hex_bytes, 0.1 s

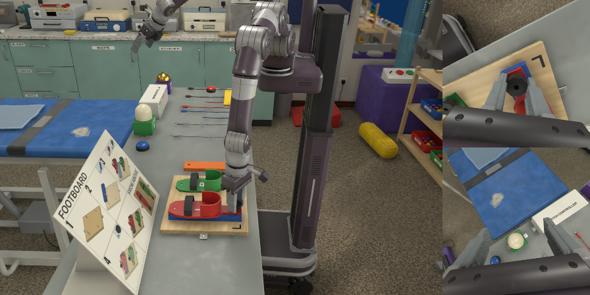R -340 378 1567, -56 78 28, 44 0 90, 91. L 49 706 897, 0 100 -1, -61 0 -79, 33. Base. Camera 1571, 0 49 87, 100 0 0

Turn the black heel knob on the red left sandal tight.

8008008008008008000738008008008018036DA89D800800800
